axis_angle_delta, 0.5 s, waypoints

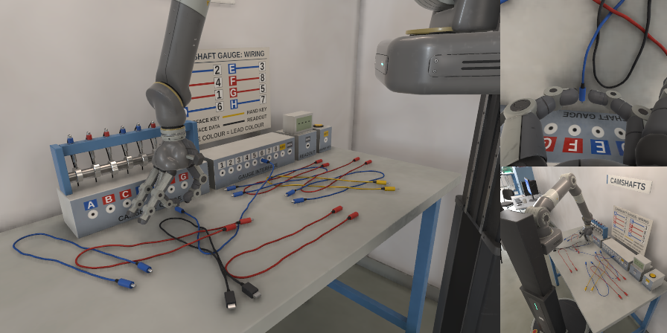R 621 -29 884, -1 0 -100, 51 86 0, 13, tips 0 -20 158, 30 124 157, 0 17 160, -30 123 158. Base. Camera 230 698 1255, 25 -91 -33, -97 -25 -4

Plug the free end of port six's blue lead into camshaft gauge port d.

position: -0.3 0.2 -2.6; rotation: 0.16 -0.98 0.13 0.2; gripper: 1.3; thumb: 0.0 0.0 0.0; index: 0.0 0.0 -0.1; middle: 0.0 0.0 0.0; ring: 0.0 0.1 -0.1
base: 0.0 0.0 0.0
